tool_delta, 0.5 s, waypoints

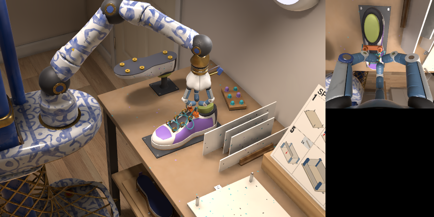R 145 1150 1391, 1 100 1, 2 1 -100, 13, tips 0 -16 132, 12 7 132, -12 7 132. Base. Camera 1313, 1 65 76, 100 -2 0

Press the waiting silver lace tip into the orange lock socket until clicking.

R502500504500500501501t500501501i501501500m499500500 B500500500
